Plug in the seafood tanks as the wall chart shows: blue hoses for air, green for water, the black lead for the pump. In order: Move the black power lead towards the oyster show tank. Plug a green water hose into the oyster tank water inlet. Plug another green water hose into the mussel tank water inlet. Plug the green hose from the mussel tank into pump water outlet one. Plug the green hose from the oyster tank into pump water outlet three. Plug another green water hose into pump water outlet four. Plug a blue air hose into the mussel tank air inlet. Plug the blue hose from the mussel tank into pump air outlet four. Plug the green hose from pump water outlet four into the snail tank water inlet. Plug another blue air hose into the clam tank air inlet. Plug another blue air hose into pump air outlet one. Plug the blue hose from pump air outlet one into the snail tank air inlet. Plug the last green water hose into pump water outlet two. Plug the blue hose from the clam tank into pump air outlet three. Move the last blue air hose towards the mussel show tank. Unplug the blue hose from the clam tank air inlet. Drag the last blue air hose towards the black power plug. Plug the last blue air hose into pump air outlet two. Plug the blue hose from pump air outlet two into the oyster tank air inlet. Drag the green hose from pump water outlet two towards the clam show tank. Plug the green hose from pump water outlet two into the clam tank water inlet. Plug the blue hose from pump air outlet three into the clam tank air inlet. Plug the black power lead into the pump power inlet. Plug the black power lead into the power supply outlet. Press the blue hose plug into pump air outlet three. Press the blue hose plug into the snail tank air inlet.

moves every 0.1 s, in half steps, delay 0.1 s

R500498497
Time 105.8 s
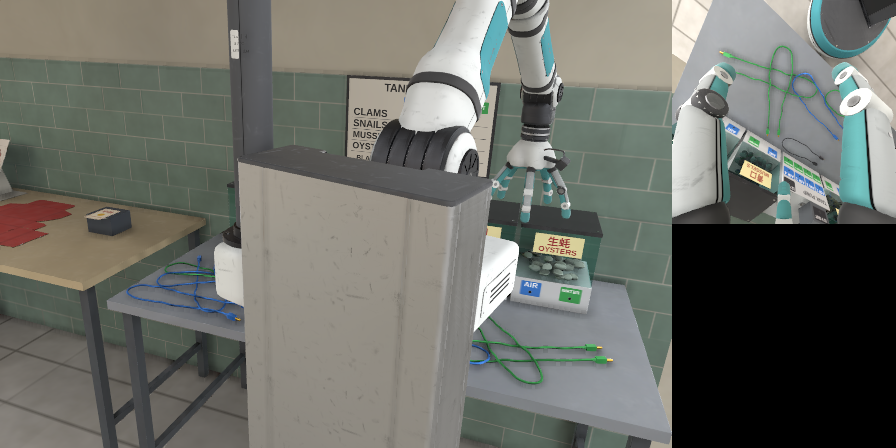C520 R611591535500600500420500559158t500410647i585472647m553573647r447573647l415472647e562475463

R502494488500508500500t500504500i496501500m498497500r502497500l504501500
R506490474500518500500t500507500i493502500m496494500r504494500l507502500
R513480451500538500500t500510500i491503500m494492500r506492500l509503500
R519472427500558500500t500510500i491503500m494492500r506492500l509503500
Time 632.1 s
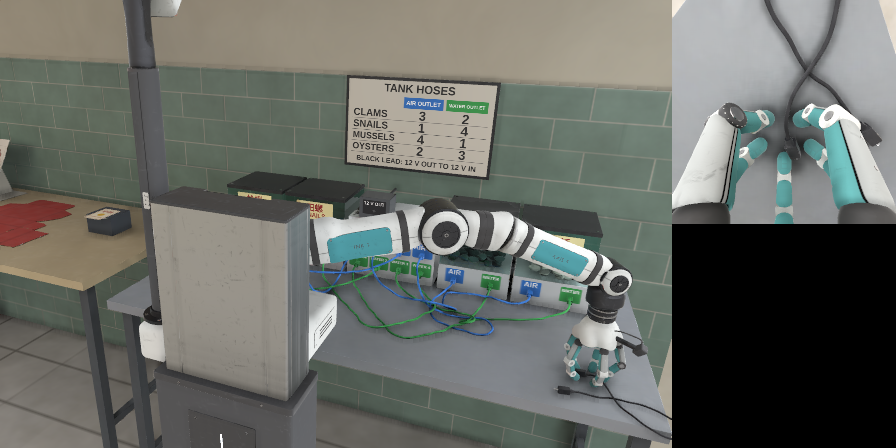C520 R654687512500600500407500538046t500470646i528491646m519527646r483524646l473491646e557595506

Rt500498501i504499501m500500501r498502501l495498501
Rm504506504r494509505
Ri514496506m505510505r494513506
Rt500495502i506498503r497506503
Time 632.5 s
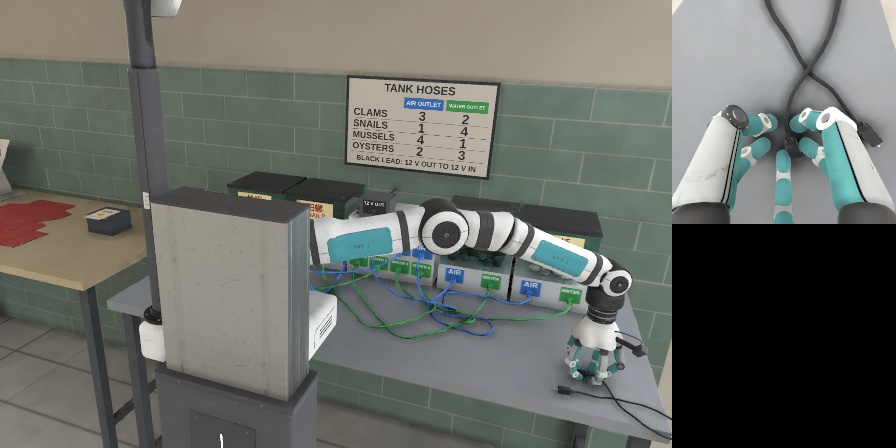C520 R654687512500600500407500537039t500472646i526492645m517522646r483522646l474491645e557595506

Ri502499501m502504502r498503501
Rm502503501
Rt500501500
Rt500501500
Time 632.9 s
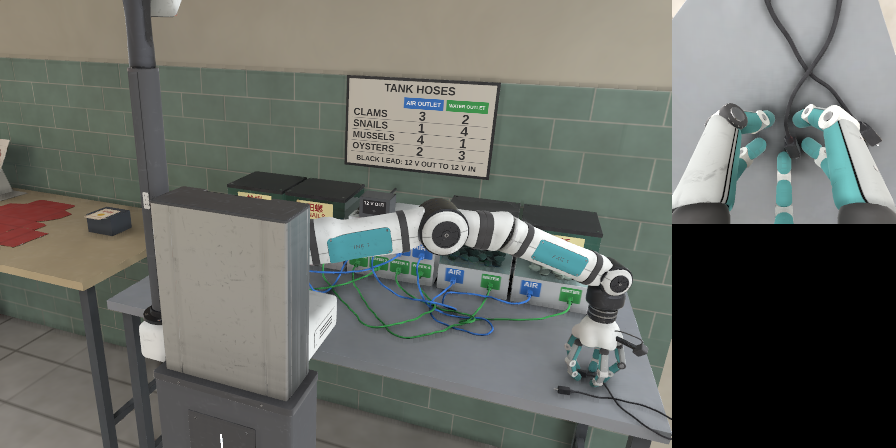C520 R654687512500600500407500537045t500469647i529491647m518525647r482525647l471490646e557595506

hold
Rm501503501
hold
R496500499500508500500
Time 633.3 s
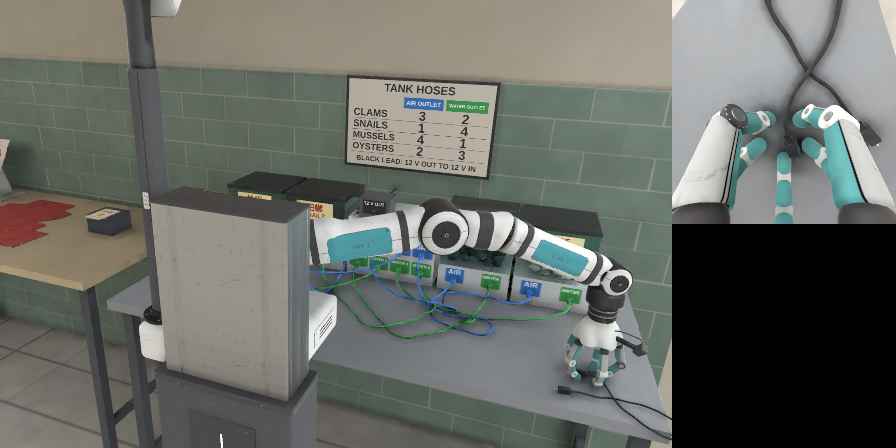C520 R654687512500600500407500537045t500470647i529491647m518525647r482525647l471490646e557595506

R491500498500524500500
R488500498500532500500t500503500i498501500m499498501r501498500l501501501
R491500498500520500500t500507500i494502500m496495500r504495500l505502501
Rt500510500i491503500m494492500r506492500l508503500
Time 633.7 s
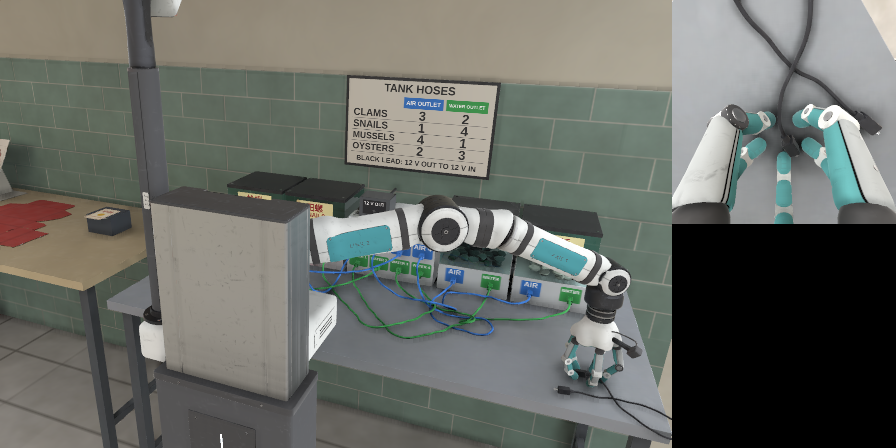C520 R653687511500600500415500552043t500472647i528491647m518524647r482524647l471491647e556593506

Rt500511500i489504500m493491500r507491500l510503500
Rt500511500i489504500m493490500r507490500l511503500
Rt500506500i495502500m500500499l511504500
Rt500502499i494502499l506502499
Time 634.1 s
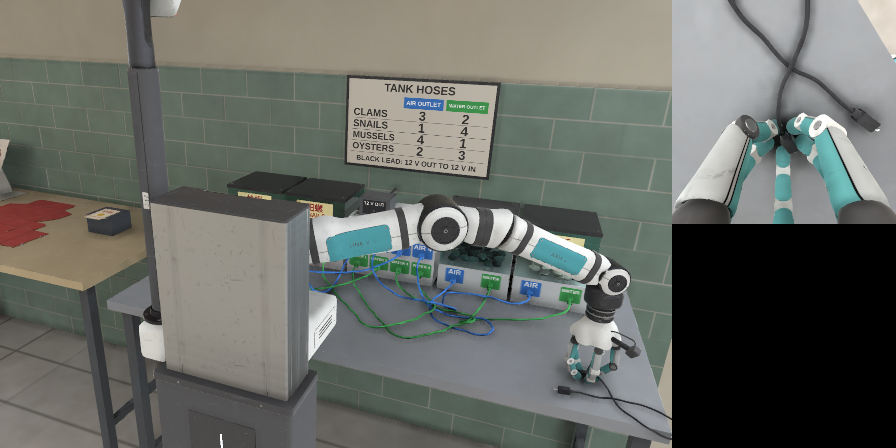C520 R653686511500600500415500553023t500483648i517495648m513516648r487516648l482494647e556593506

Rt500504498i496501498m496496497r505496497l503501498
Rt500509495i487504493m489487494r509490493l509503494
Rt500515492i480506487m484480488r514484487l516505489
Rt500517490i477507484m482478484r517481484l518506487
